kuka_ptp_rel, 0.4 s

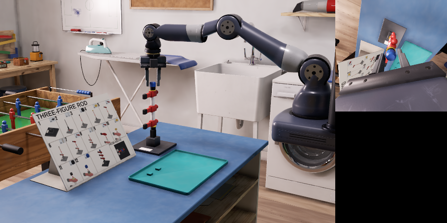R joints -10 70 20 0 89 -121, 721 118 1043, 1 0 -100, -76 -65 -1, 37. Torso joints 588. Base. Camera -308 1640 1407, 51 -82 -26, -85 -53 0

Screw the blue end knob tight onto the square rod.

PTP_REL {A1 0.04, A2 0.18, A3 -0.39, A4 0.04, A5 0.40, A6 -2.70}
GRIP(19.6)
